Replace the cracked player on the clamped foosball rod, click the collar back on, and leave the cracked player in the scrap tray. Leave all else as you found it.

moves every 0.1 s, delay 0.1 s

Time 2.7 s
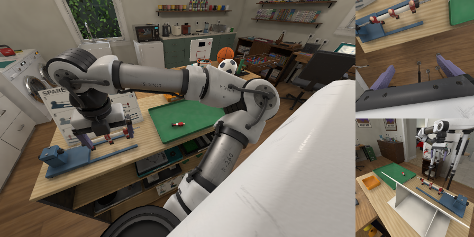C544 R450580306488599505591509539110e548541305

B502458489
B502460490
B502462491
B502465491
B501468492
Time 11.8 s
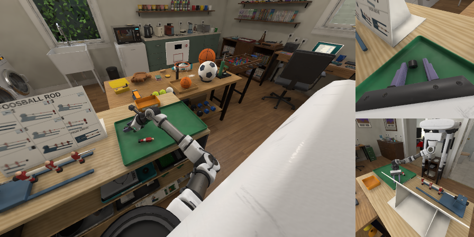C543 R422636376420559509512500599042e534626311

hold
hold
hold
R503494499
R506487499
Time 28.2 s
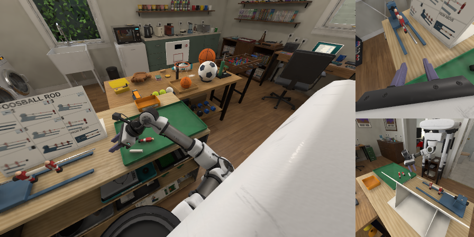C543 R425614328422559481477500597042e546622304

R446489485500489500500
R447489485500489500500
R447489484500489501500
R448493483500490501500
R450498483500492501500e451492519
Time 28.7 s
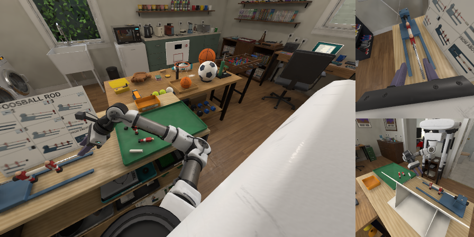C543 R398608320427559466458500591042e525614323

R455506484500494500500e458498512
R462513485
R474514488500499500500
R484511492
R493506496500500501500
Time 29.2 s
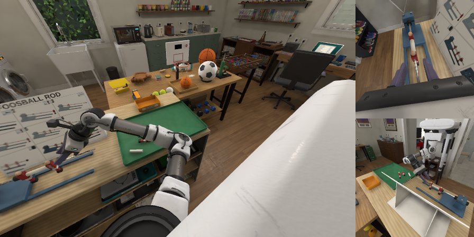C543 R377613308430559460451501587042e502613326

hold
hold
hold
R497502499
R494505497
R490509494
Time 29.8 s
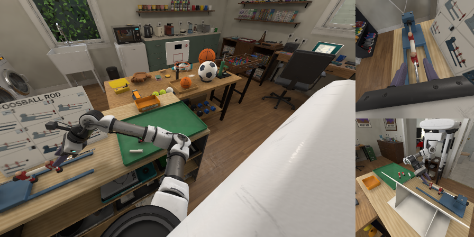C543 R378614311429559461451500587042e504613329

R487511493500500500487
R488511493
R491508494
R495504497
hold
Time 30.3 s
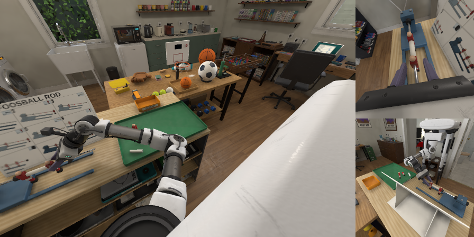C543 R373618308429559460451500587034e500615328

hold
R501500500500500500471
hold
R500500500
hold
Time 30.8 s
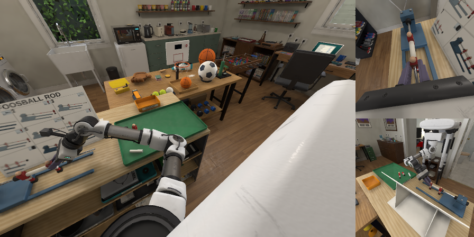C543 R372619308429559460451500587017e500615328

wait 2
R506500503
R513500507
R524500513
R532500518
R536500521
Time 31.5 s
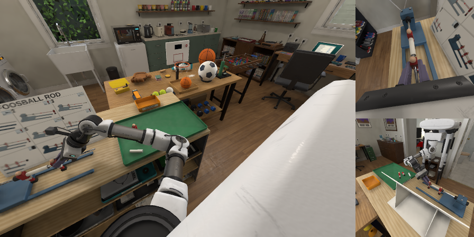C543 R377618310429559461451500587017e504616328

R537499521
R537499520
R537499520
R537500520
R537500521
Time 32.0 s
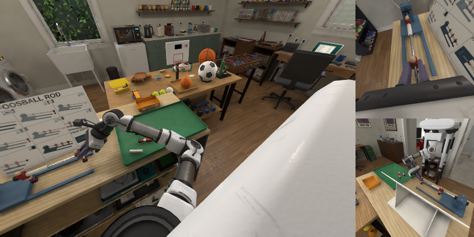C543 R397618322429559461451500587017e522618322

R537500521
R537499522501500499500
R534499526504498497500
R531499534507496495500
R524500544512494490500
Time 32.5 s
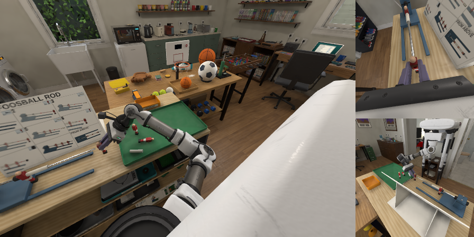C543 R414618332430560461451499587017e530618318

R519499553517492486500
R514498557520490483500
R513497559521490483500
R512498560522490483500
R512498560522490483500
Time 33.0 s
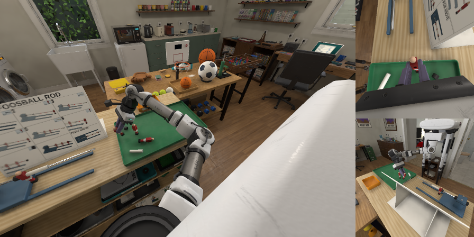C543 R423617357451583472437489577017e525598328

R512498560522490483500
R513497560522490483500
R513498561523490483500
R512498561523490483500
R512498561523490483500
